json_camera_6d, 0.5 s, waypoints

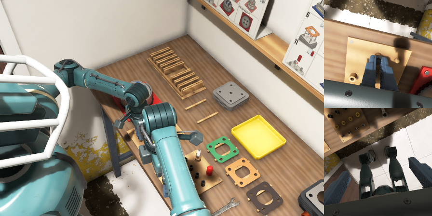R -6 160 870, 0 66 75, 32 71 -63, 110. L -78 97 1253, 1 67 75, -52 -64 57, 9. Base. Camera 1047, 0 -66 -75
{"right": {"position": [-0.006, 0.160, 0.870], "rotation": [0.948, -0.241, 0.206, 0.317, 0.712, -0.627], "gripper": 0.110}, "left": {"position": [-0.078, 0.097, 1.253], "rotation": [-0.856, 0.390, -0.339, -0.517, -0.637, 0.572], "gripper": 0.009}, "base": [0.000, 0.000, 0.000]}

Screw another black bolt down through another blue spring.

{"right": {"position": [-0.006, 0.160, 0.870], "rotation": [0.948, -0.241, 0.206, 0.317, 0.712, -0.627], "gripper": 0.110}, "left": {"position": [-0.080, 0.034, 1.223], "rotation": [-0.691, 0.546, -0.474, -0.722, -0.512, 0.465], "gripper": 0.000}, "base": [0.000, 0.000, 0.000]}
